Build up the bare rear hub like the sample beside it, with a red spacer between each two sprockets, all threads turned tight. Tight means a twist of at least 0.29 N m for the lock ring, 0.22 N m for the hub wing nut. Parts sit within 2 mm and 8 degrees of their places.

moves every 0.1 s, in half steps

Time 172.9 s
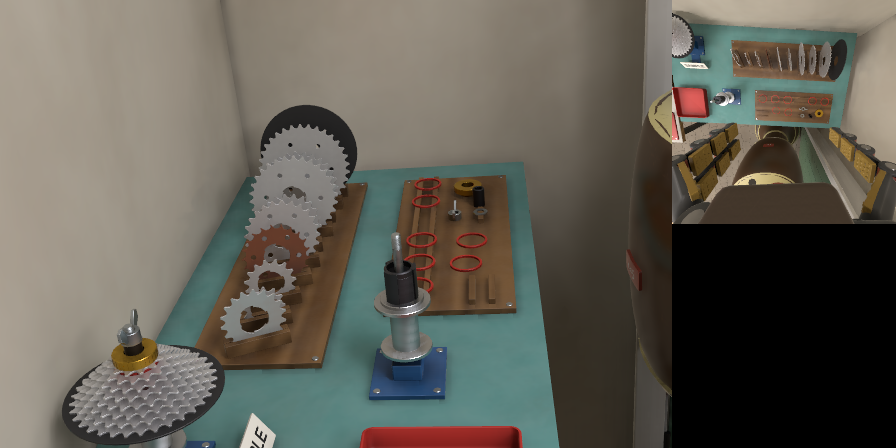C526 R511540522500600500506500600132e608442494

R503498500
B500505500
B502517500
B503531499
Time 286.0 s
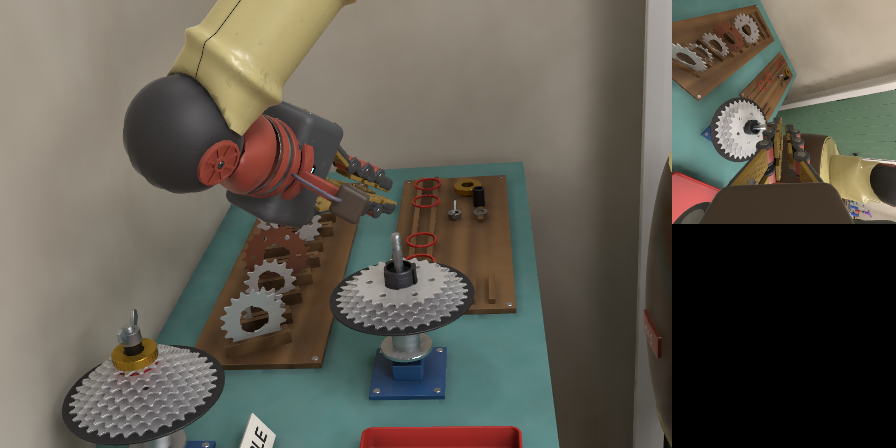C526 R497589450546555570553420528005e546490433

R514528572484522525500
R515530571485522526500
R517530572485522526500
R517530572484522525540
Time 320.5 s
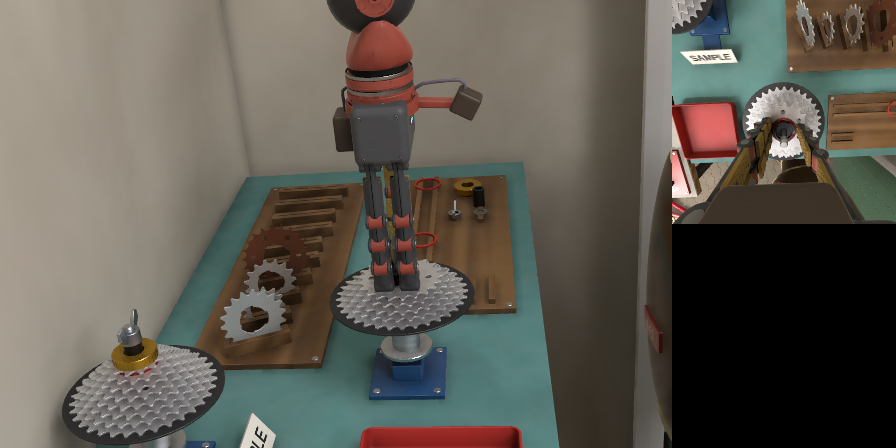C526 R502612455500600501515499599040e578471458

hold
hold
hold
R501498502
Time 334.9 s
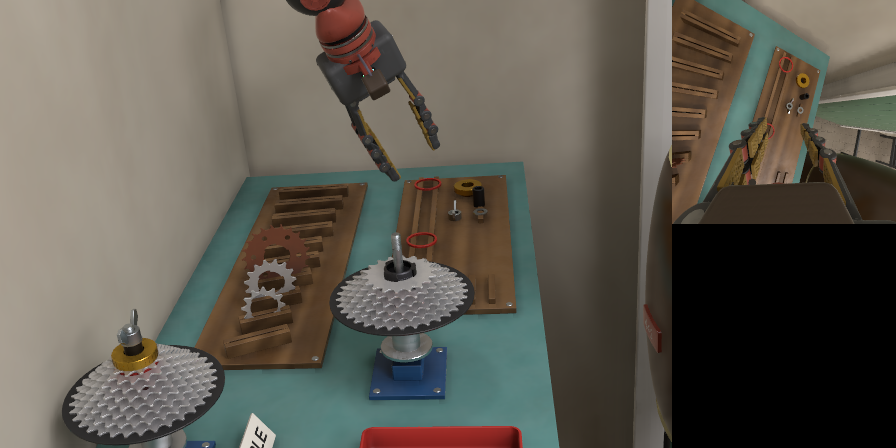C526 R511611530532590530591461517054e564483479

R522524606486522525500
R523524608486522525500
R522524606486522525500
R522524606486524525500
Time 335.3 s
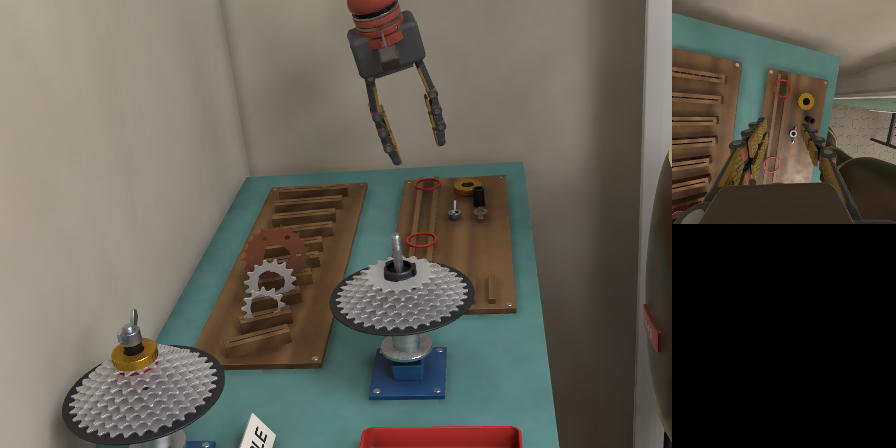C526 R515617554519597514598480504054e568485494

R521528602488524524500
R519544583488522524500
R514560559490518523500
R510558530494512515500
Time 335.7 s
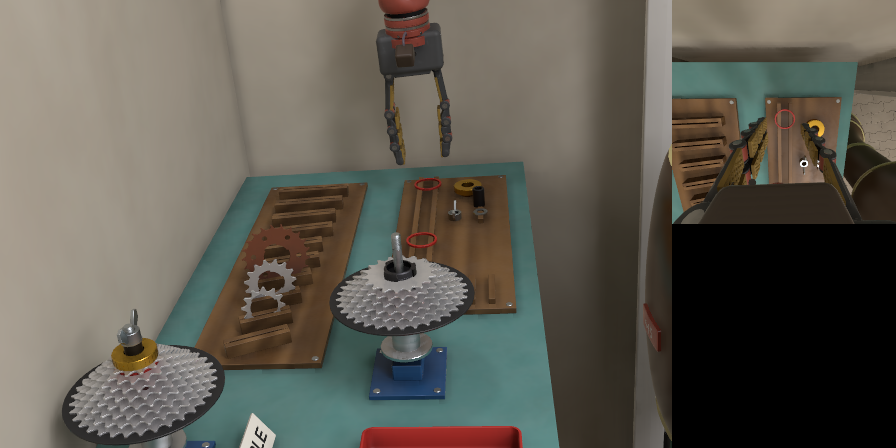C526 R519627573503600502599497488054e570492509

R504542509499508508500
R502522499501504504500
hold
hold
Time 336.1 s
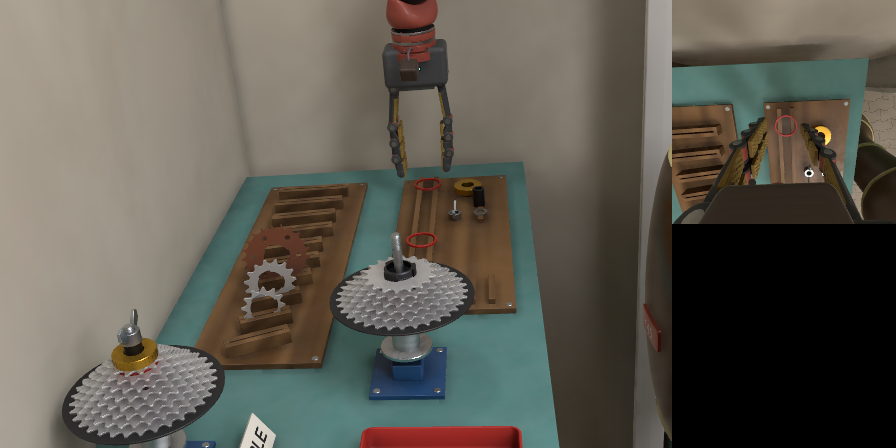C526 R519633575500600501599500484054e570496512

hold
hold
hold
R501496494
R500496493
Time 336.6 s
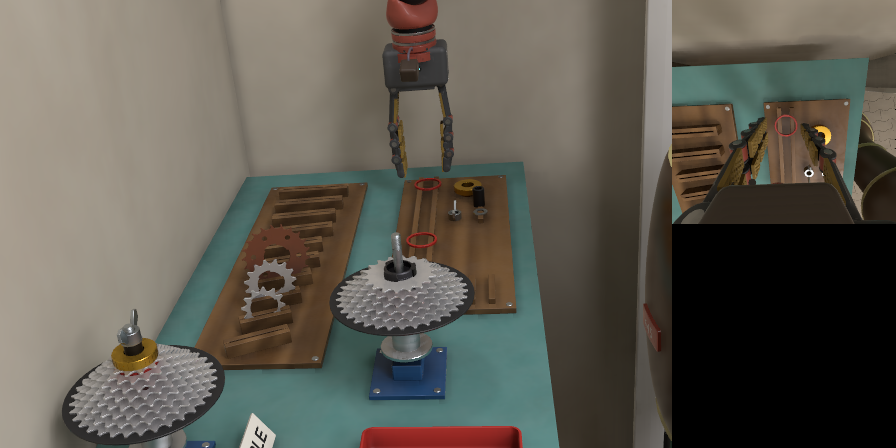C526 R519633574500600501599500485054e570495512

hold
hold
hold
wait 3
R505508496
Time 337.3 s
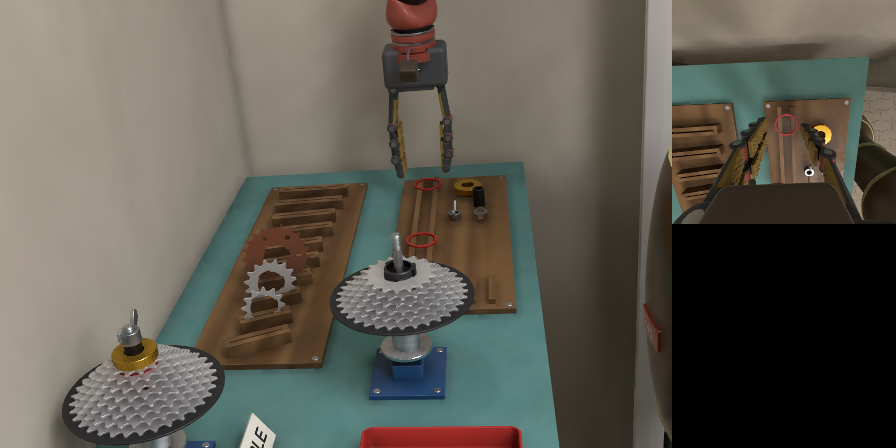C526 R519633574500600501599500485054e570495512

R508520497
R508526497499500498500
R504520499
R503510498
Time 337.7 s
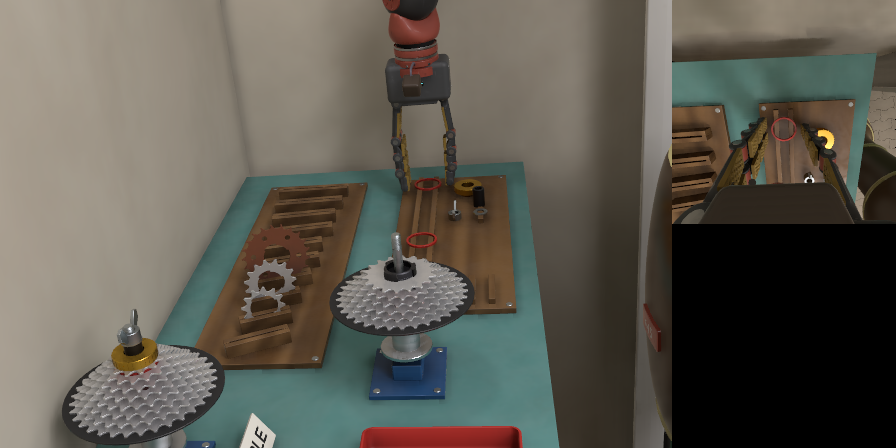C526 R520639574501600500599499485054e569498514

R503500498
hold
R502496499500500500482
Re506520491
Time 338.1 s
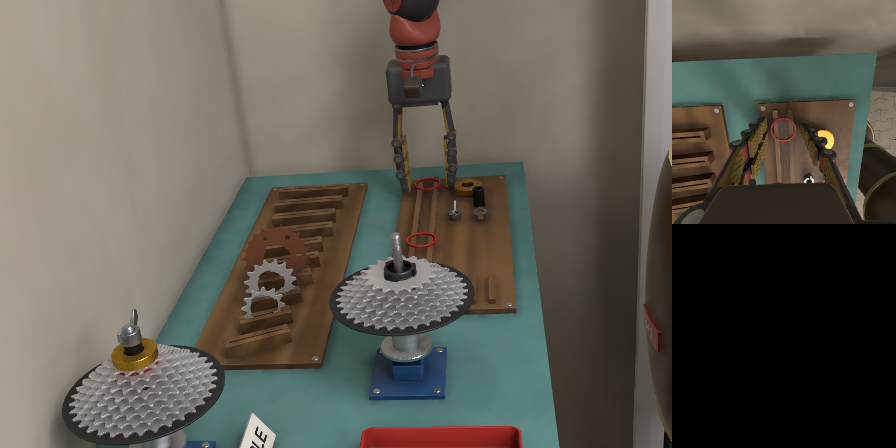C526 R520639574501600500599499485054e569499514

Re506518491
hold
hold
hold
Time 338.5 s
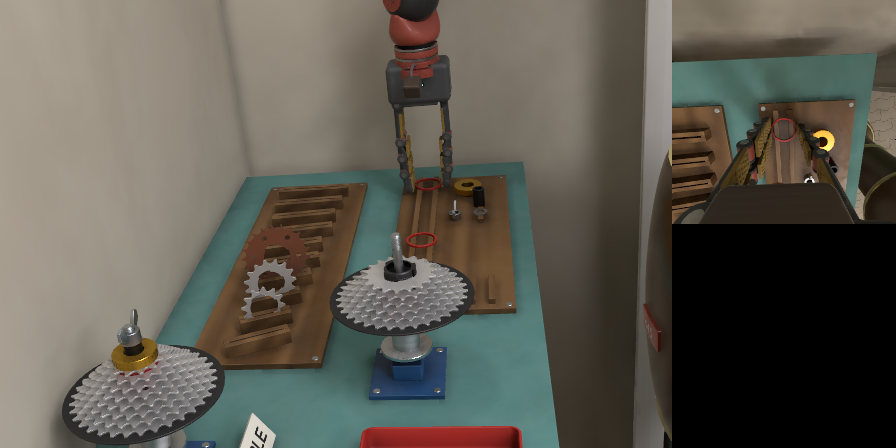C526 R520639574501600500599499485041e569500513

hold
hold
R502494496500498500493
R502478496498496501504
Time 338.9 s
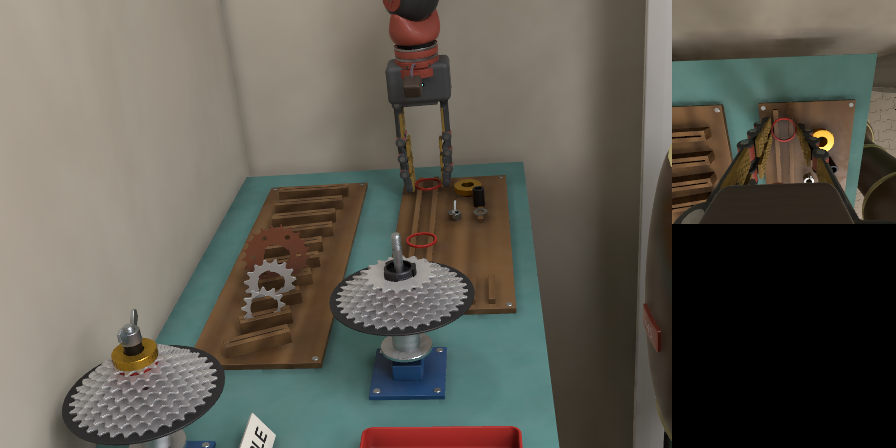C526 R520639574501600500599499486040e569500513

R501460492498494501500
R496450468499484498500
R491450437498472497500
R487454415495466496500e500470453
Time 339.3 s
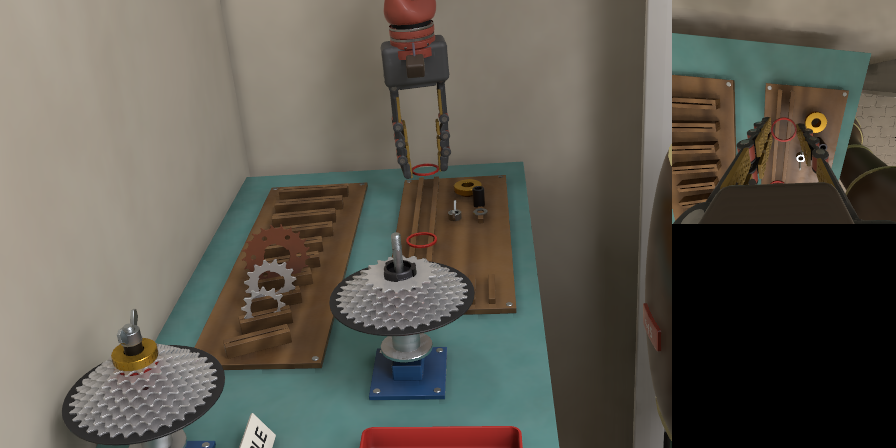C526 R518629565501600499600499501040e571493507

R487462405492466496500e501476452
R486466401492464496500
R484466402492464496500
R486468401494464495500
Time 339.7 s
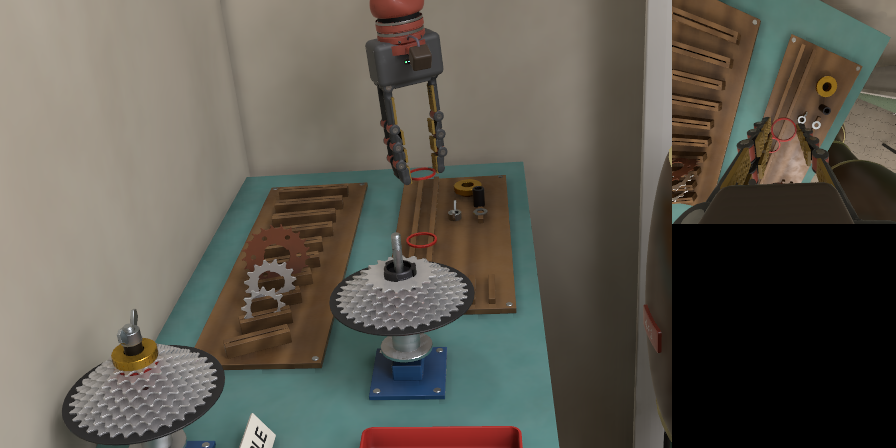C526 R515622543505600496596496528040e572486495

R486466401494464495500
R486466401492464496500
R484466402492464496500
R486466401492464496500
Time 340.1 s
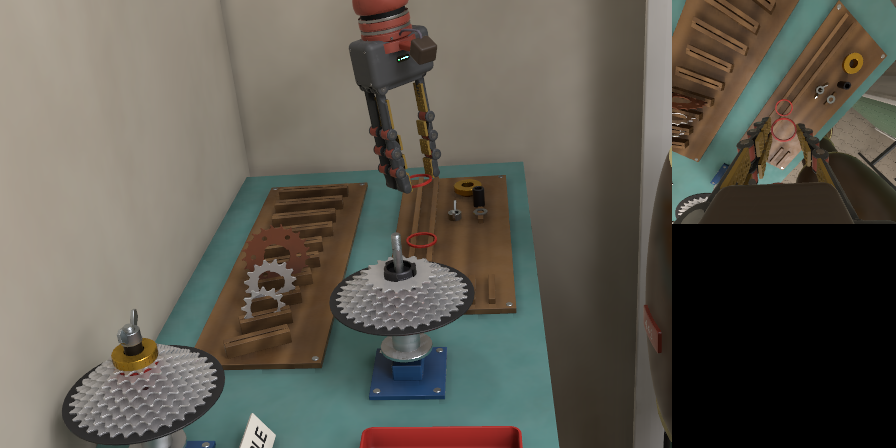C526 R512615522510599494585494553040e573481485

R486466401492464496500
R486466401492464496500
R483466400493464498500
R483466400492464496500
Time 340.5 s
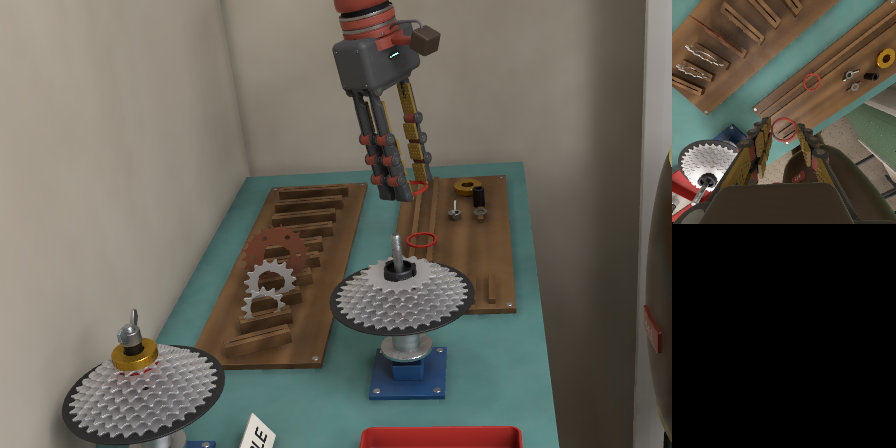C526 R509609503514599494569494572040e575476475

R484466402492464496500
R484466402492464496500
R484466402492464496500
R486466401492464496500
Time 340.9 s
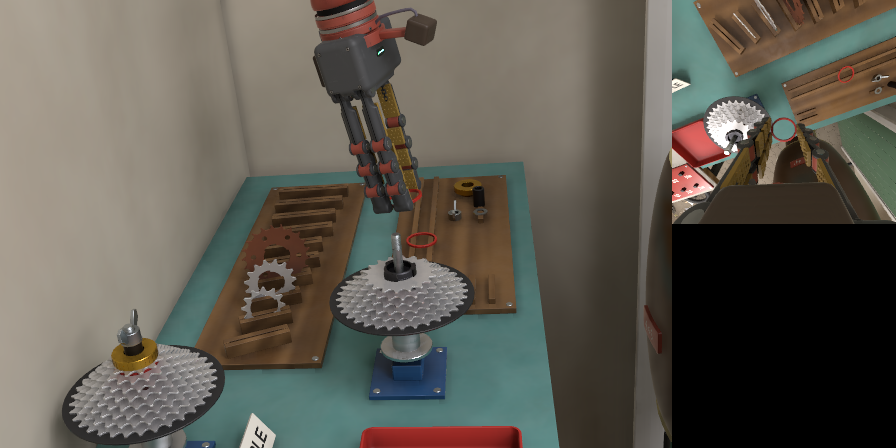C526 R505602479519598495544496590040e575473467

R484466402492464496500
R484470402493466498500
R485480406493468498500
R490512433493476498500
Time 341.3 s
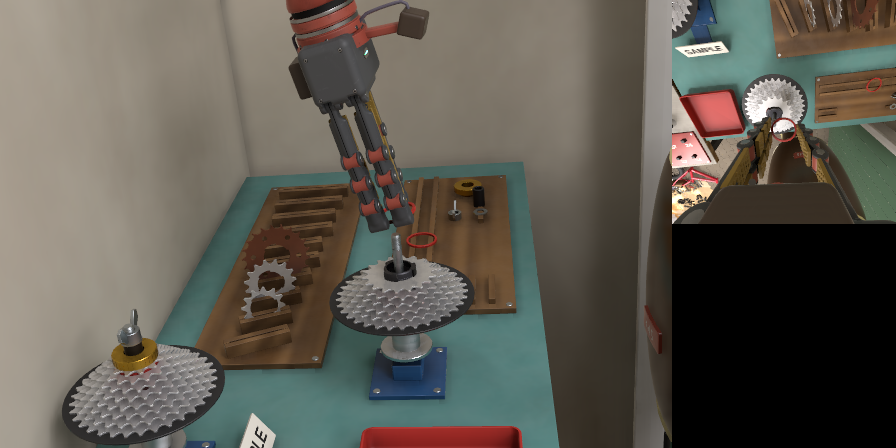C526 R501597458523597497520499598040e573471460

R495542464496486498500
R499550488497494500500
R502538499
R503520500498500501500
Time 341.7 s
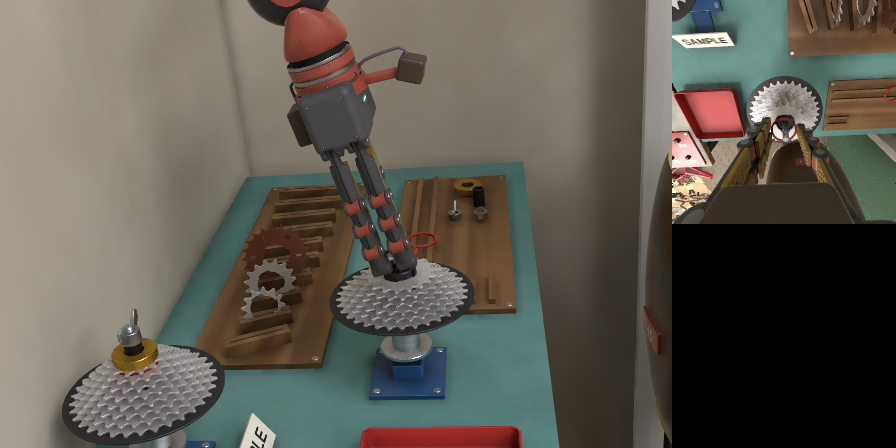C526 R501607455524597496516500599040e567475458

hold
R501496502
hold
hold
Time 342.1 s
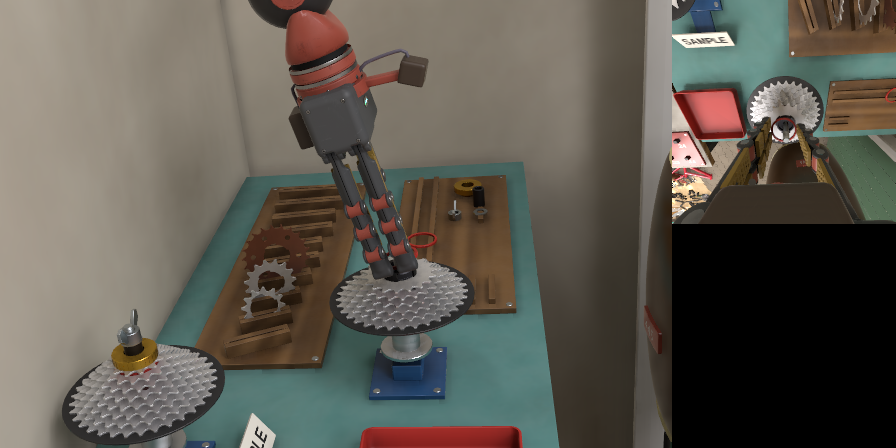C526 R501607455524597496516500599040e567475458

hold
R502498503
R502498506
hold
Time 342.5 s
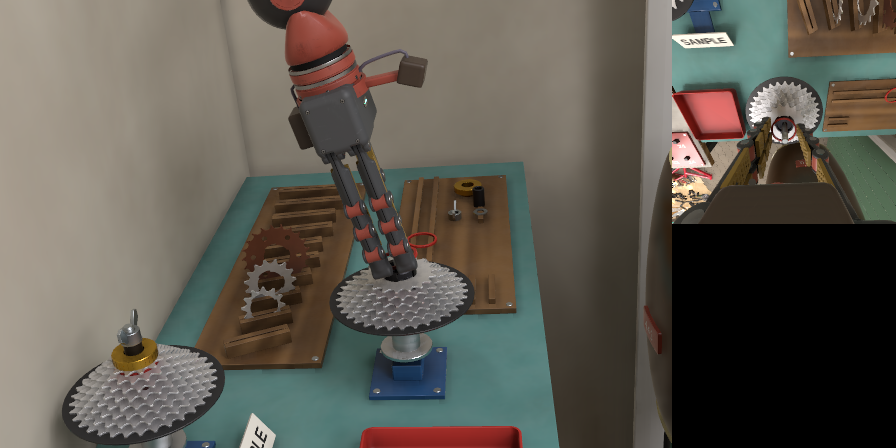C526 R501607455524597496516500599040e567476459

R502496503
hold
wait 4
R500502503
R498506504502498499500
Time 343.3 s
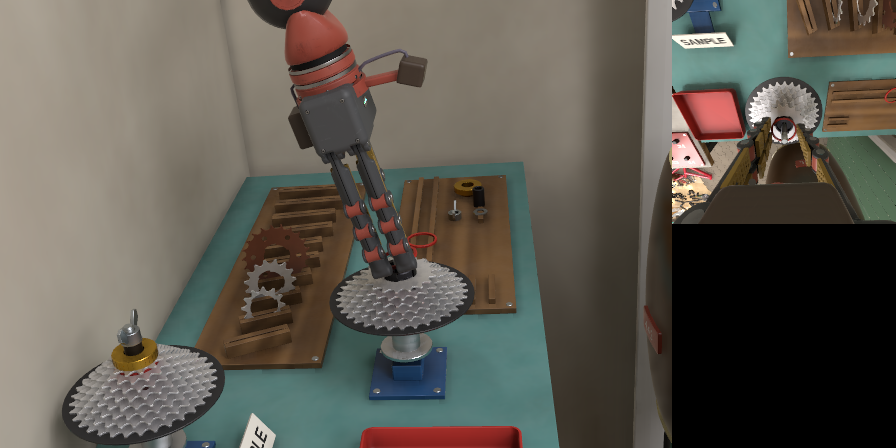C526 R500607456524597496516500599040e567476459

R500506503
R503504500501500502500
R507500502499500506500
R510498503500500510500
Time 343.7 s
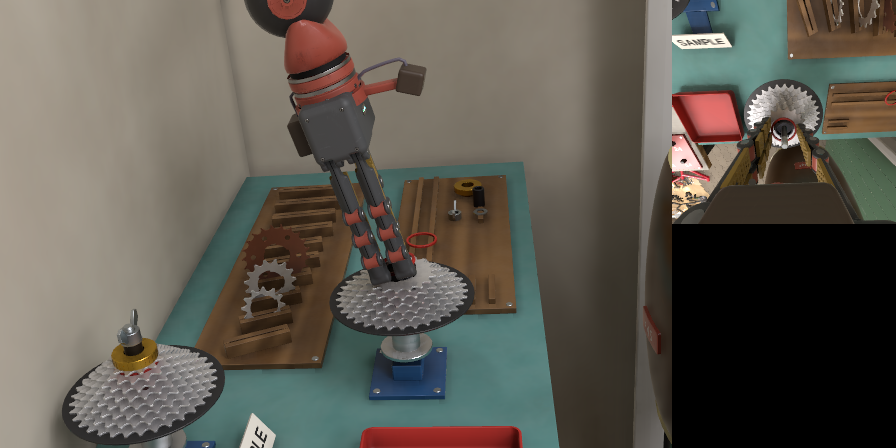C526 R500609456523597497515499599040e567476459

R508500501502500516500
R507502500503500520500
R507504500504500525500
R506506501505500526500
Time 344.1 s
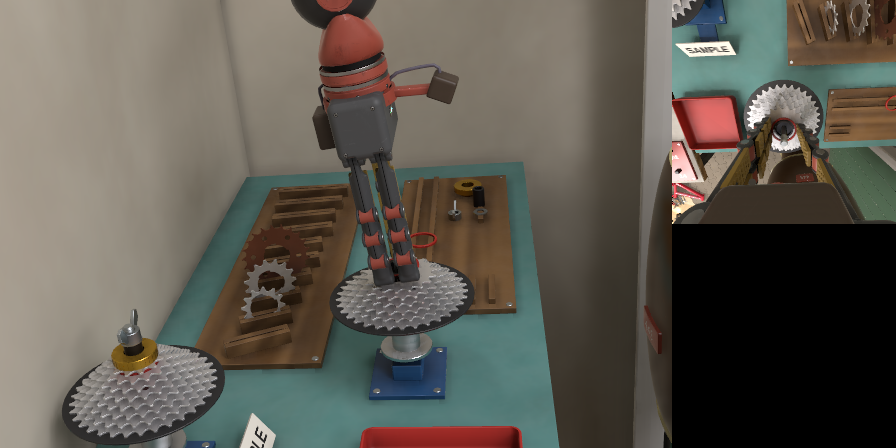C526 R501610455508600499515499599040e576473458

R504502502503500518500
Re526518501
R501498502500500500500
hold
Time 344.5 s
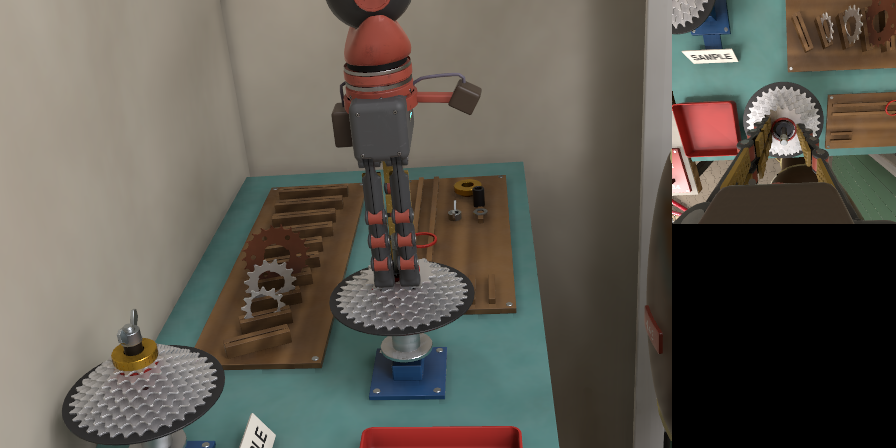C526 R502611455500600501515499599040e581474458

hold
hold
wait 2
R502496503500500500510
hold
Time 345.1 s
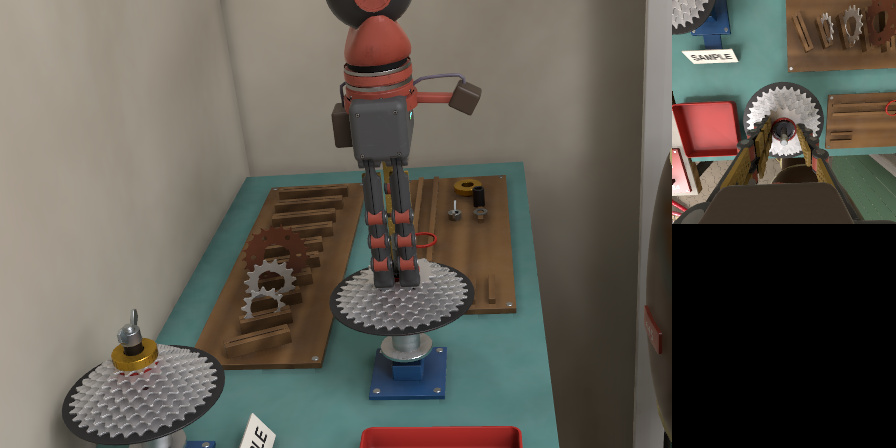C526 R502611455500600501515499599040e582474458

hold
hold
hold
hold
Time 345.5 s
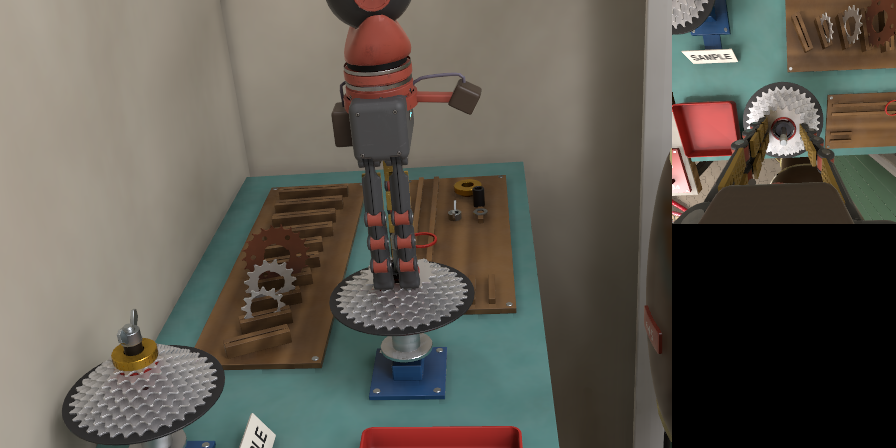C526 R502611456500600501515499599050e582474458

R503494500
R503478500
R501458502500498500500
R499434506500494500500
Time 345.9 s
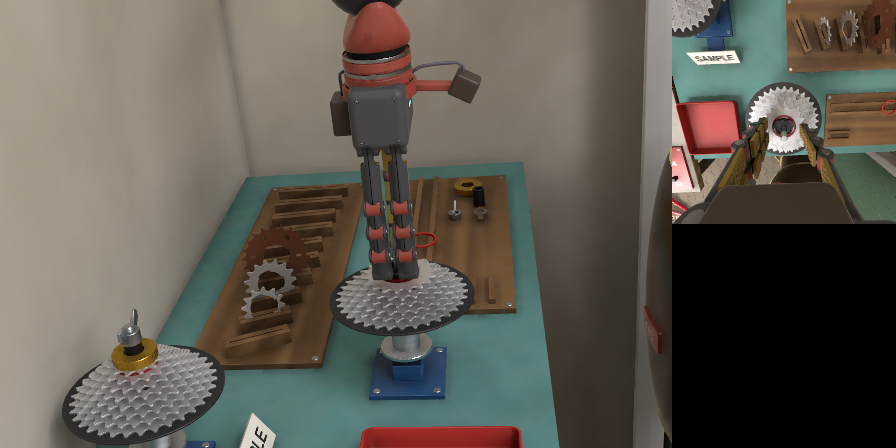C526 R502606455500600501514499599050e584472458

R492420513498490501500
R475430534497488500500
R457458552499488498464
R443500565499488498500
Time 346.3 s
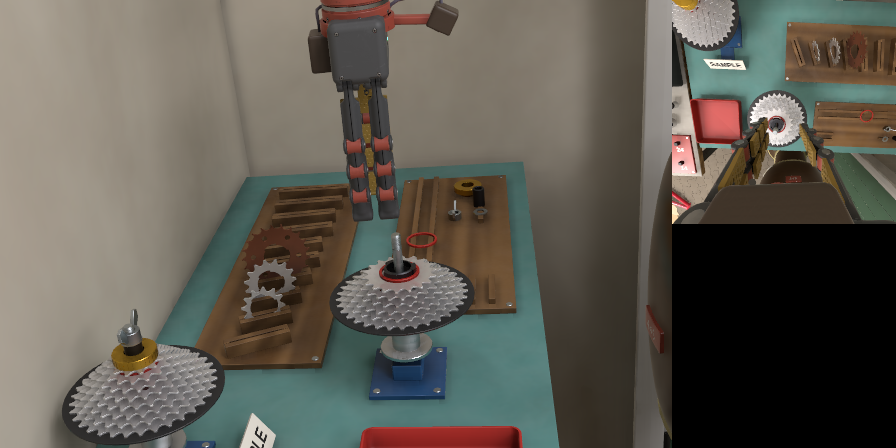C526 R496593462500600500506500600050e585468460

R439532568499488498500
R441544569500488500500
R444546569501488502500
R446548568501488504500
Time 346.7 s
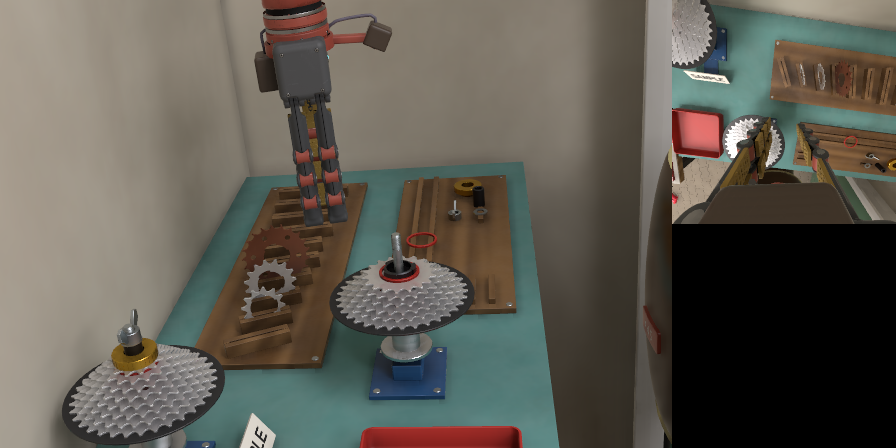C526 R484600475502600499498501600041e569475465

R446548568501488504500
R443548567500488503500
R442548566501488502500
R447546562501488502500
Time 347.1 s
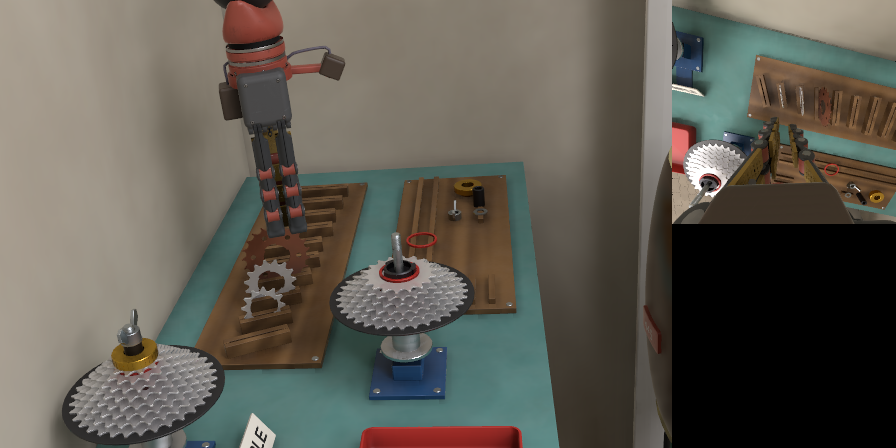C526 R470613491502600498488502599014e554485473

R455542553501490504500
R475538534501494504500
R491530512
R498516501
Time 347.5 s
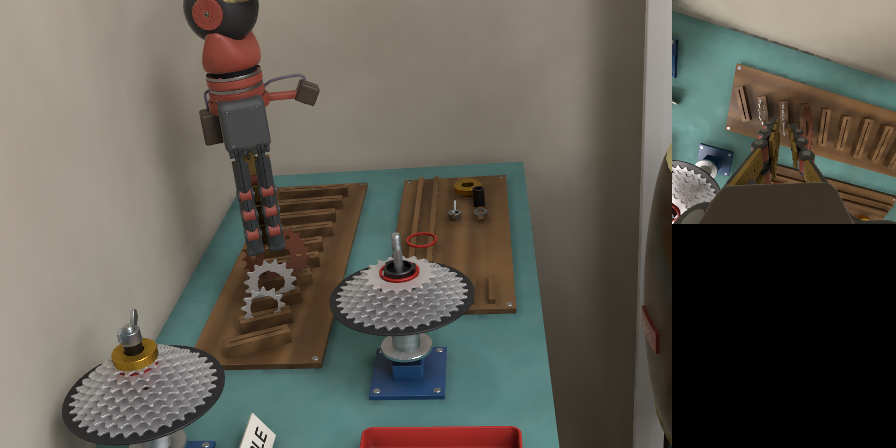C526 R463622499501600497483503598014e546492477

hold
hold
hold
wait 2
R502496499
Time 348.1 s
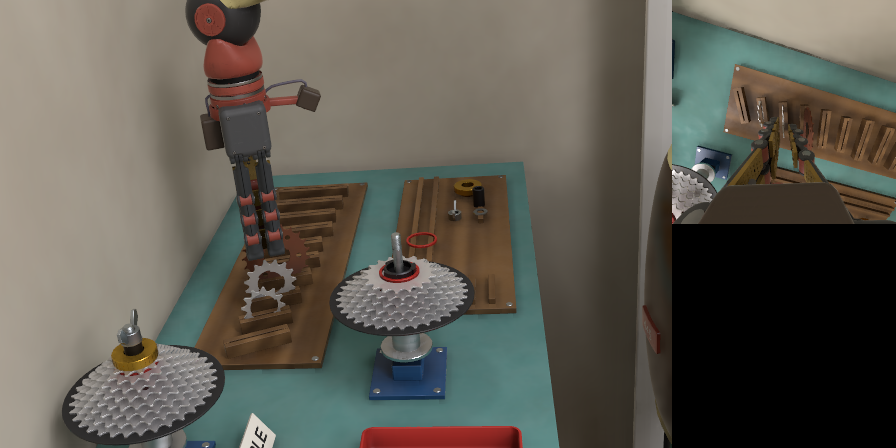C526 R463622499500600498483502598014e546493477

R503496498
hold
hold
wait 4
R502508499502498499500
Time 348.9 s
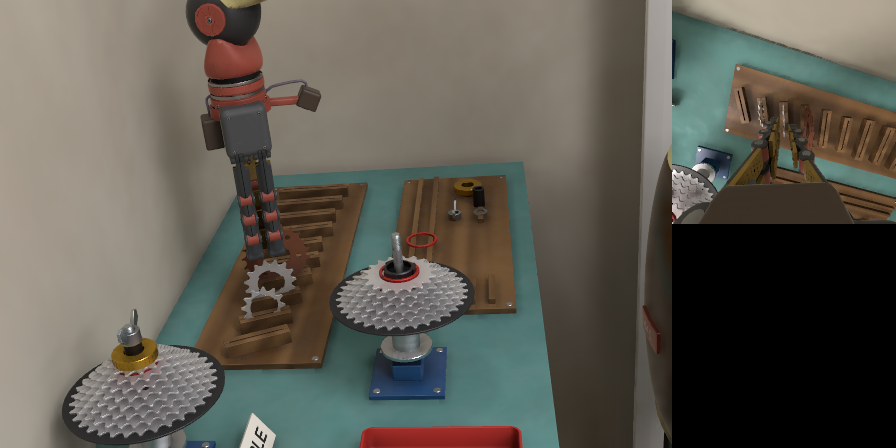C526 R463622498500600498483502598014e546493477

R502518499
R500522497503500500500
R500518497
R503510498
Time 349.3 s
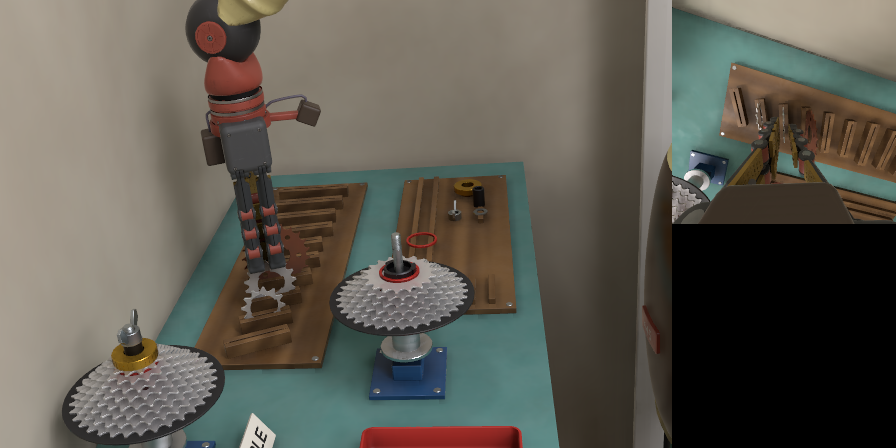C526 R462627498501600500482500598014e544495477

hold
hold
R503496500500500500486
Re505520496
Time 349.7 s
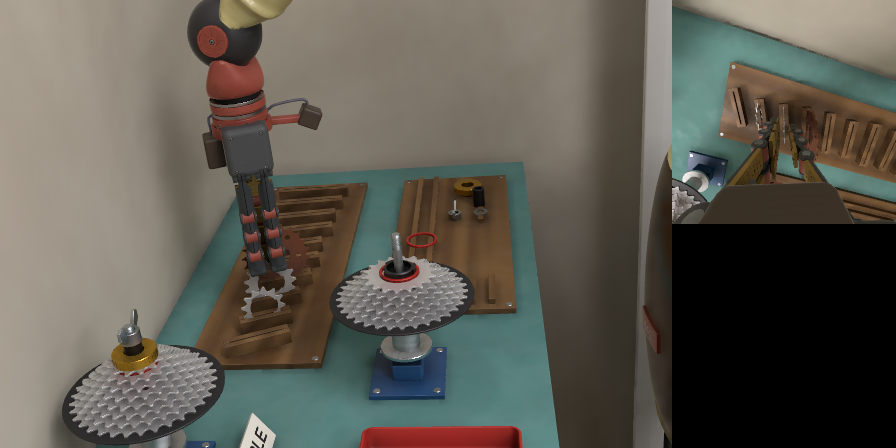C526 R463628498500600500482500598014e544495477

Re506520498
hold
hold
hold
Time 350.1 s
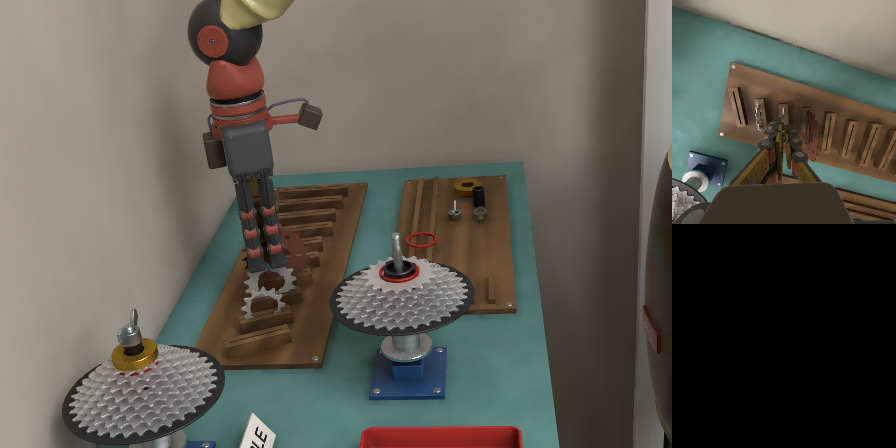C526 R463628498500600500482500598001e545497477

hold
hold
R502494499
R502480499
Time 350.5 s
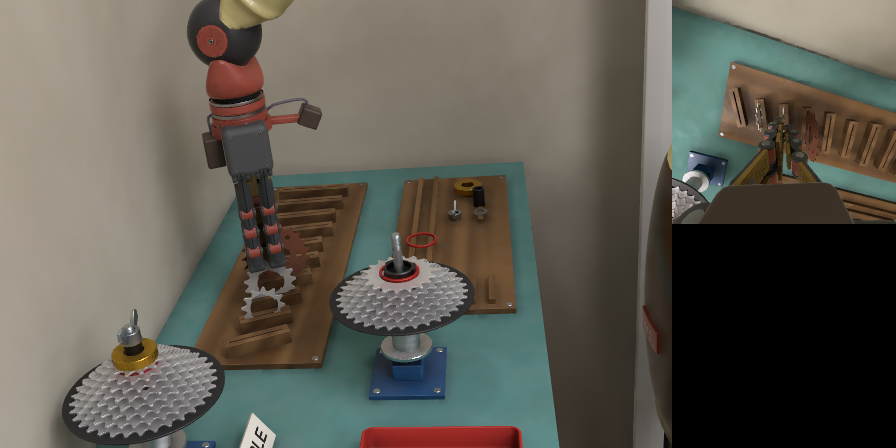C526 R463627498501600500482500598001e545497477

R502462499503500500500
R505446494510502500500
R509442486517504500500
R517446472526506498500
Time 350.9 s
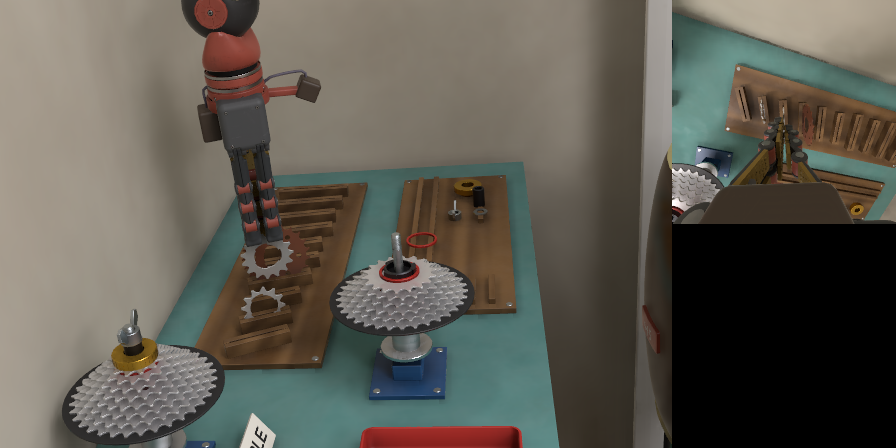C526 R463618497500600507484493598001e549491473

R526456461532508496500
R531466454536510495500
R535472449538510497500
R537476450538510497500
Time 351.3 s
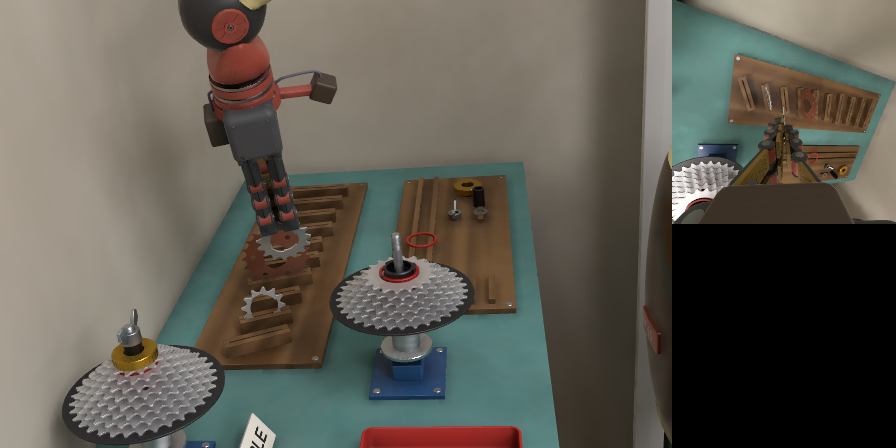C526 R470610485503594535491465593001e555486461

R536474451536510498500
R535476454535510496500
R535478454535510496500
R534480455536510498500
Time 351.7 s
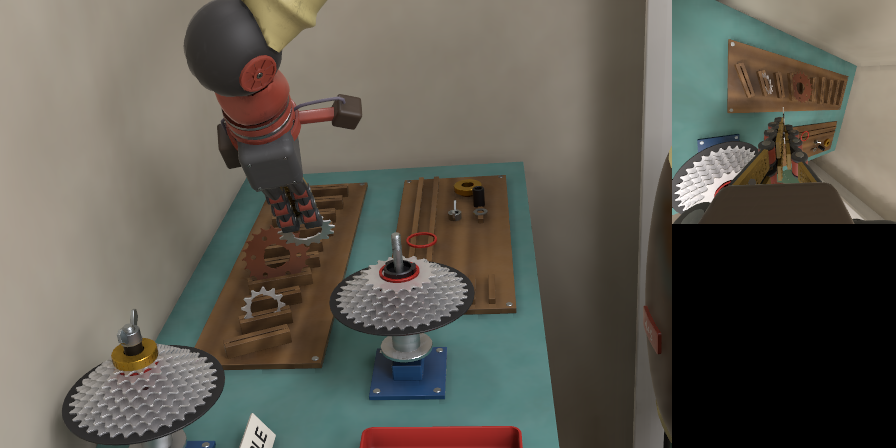C526 R478605475508581558497442581001e556487450

R534480455538510497500
R535480454536510495500
R537480455535510496500
R535480456536510498500
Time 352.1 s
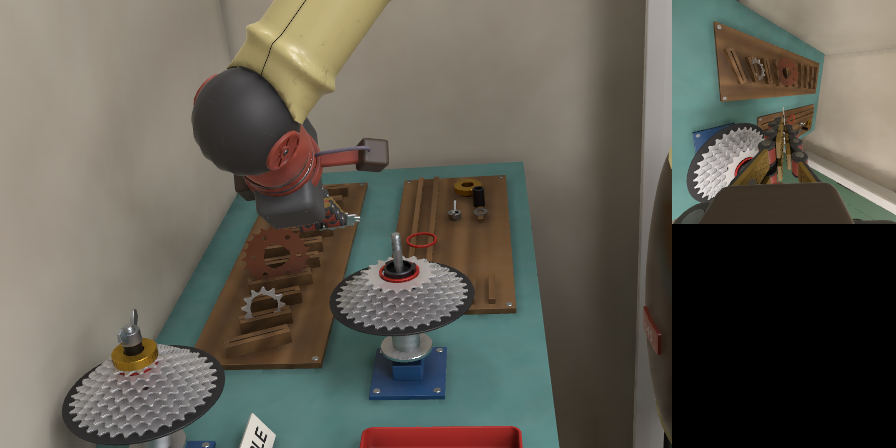C526 R484601465513565575500424565001e554492439

R535482456536510498500
R535482459536510495500
R535482459536510495500
R536486458536510498500
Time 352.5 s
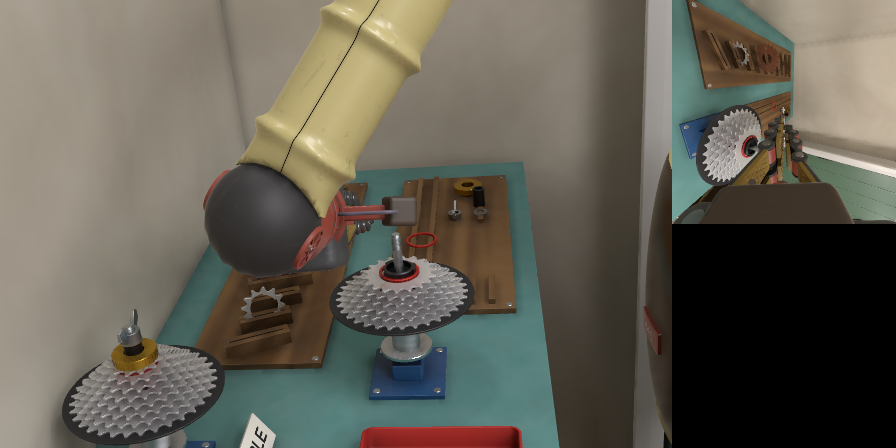C526 R492597454520539590503408539001e549499429

R537492460536510498500
R535510464536510495500
R532530469535510496500
R523548480526508498500
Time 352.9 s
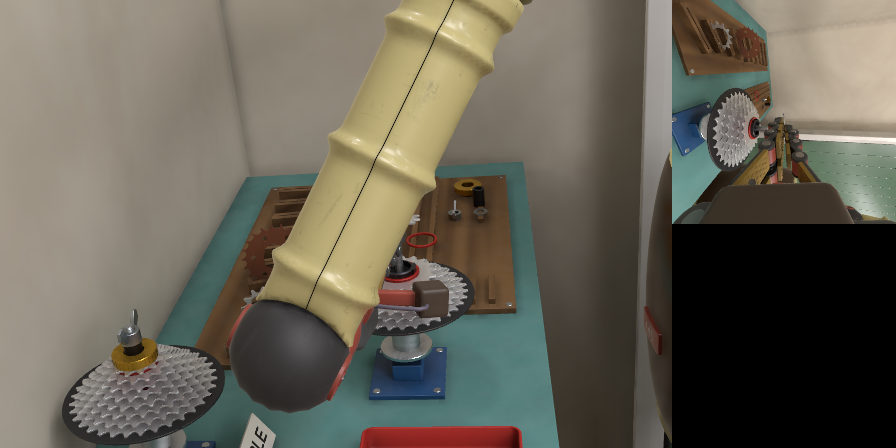C526 R498601446527515595504401514001e543513418

R512554493514506499500
R507550500
R505540504500500500500
R505520504
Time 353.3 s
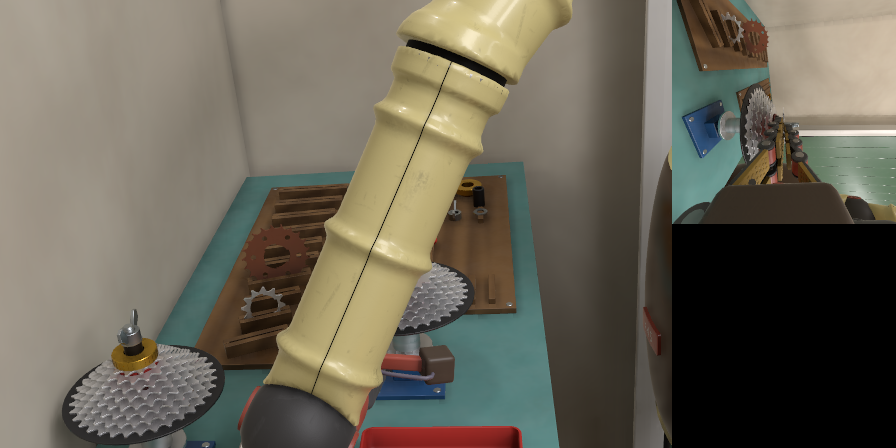C526 R499612446529510595504401509001e539525415

R504504502
hold
Re502522503
Re502522503
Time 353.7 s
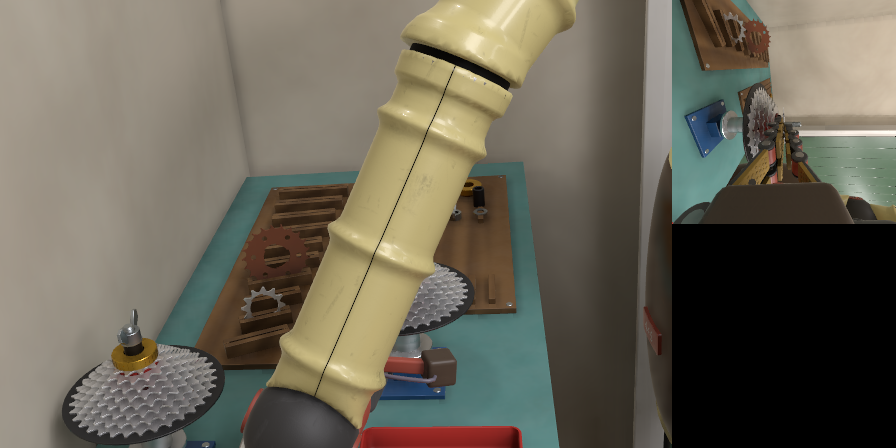C526 R499612445529511595504401510001e539526415

hold
hold
hold
hold
R502496503
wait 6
R502496503493498500500
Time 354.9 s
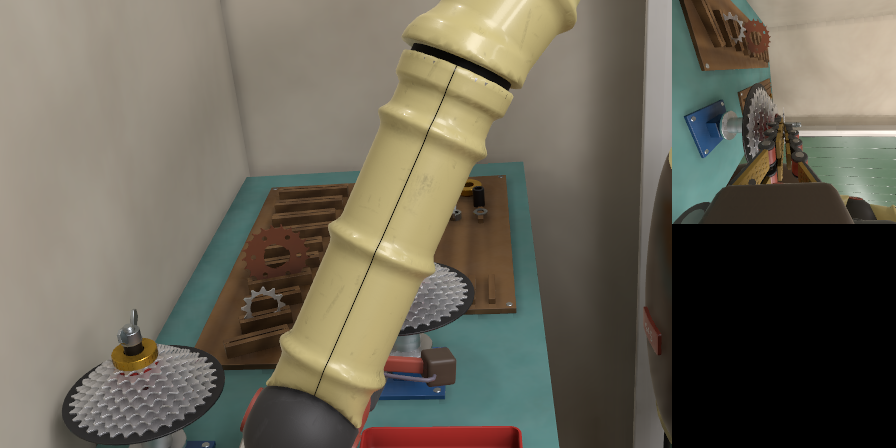C526 R499612446528511595504401510001e540526416

R504496505479498506500
R505494504475498506500
R504496502
hold
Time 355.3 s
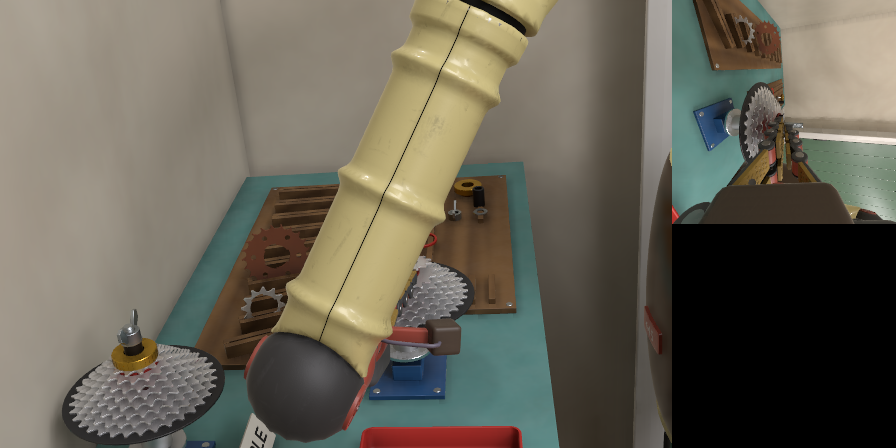C526 R500611446526524593506403523001e543518418

R499500498
R500498500
hold
hold
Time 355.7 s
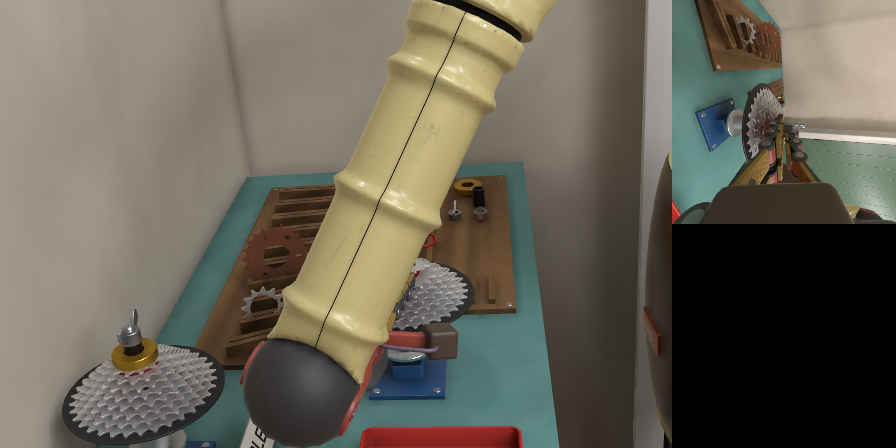C526 R499612446527523594506403522001e543519418

hold
R501498502500500500509
R501498502
R503496500
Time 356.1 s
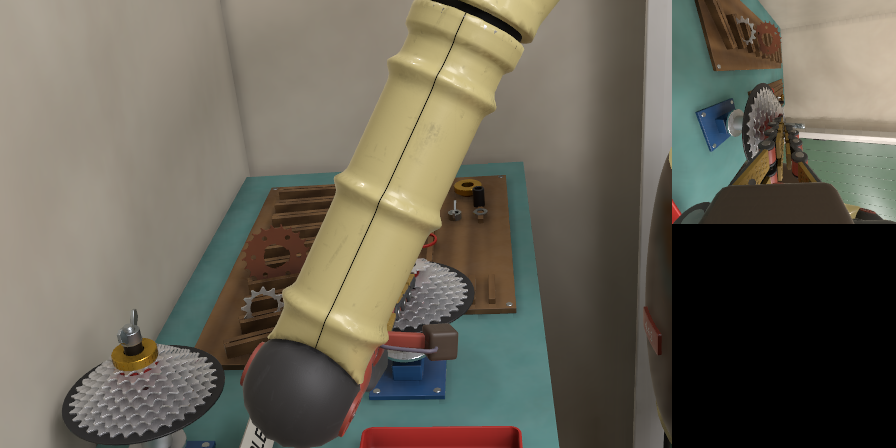C526 R499612446527523594506403522001e543519418

R500492490
R496488478498500501500
R493476470496506508500
R491460472494512515500
